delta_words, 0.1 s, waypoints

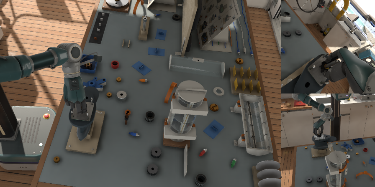R -153 947 670, 1 100 -2, 24 -2 -97, 17, tips 15 29 124, 24 63 126, 6 59 124, -10 43 56, -22 42 51. Camera 1163, 7 78 62, 100 -9 0

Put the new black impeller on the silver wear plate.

R down 7 tipaway 0 close 14t504520494i497485495m499496498r500500500l501500500
